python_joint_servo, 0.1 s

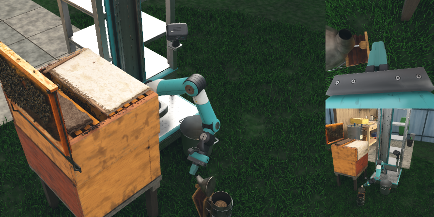R joints -11 54 108 51 9 -105, 693 -220 233, 18 -74 -64, -97 -23 0, 0. Torso joints 38. Camera 1630 -1229 1790, -58 51 -63, 68 73 -3
arm.servo_j([-0.185, 0.951, 1.884, 0.886, 0.156, -1.839])
arm.gripper.move(0.000)
torso.move(0.038)

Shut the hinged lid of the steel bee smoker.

arm.servo_j([-0.140, 0.967, 1.843, 0.879, 0.140, -1.886])
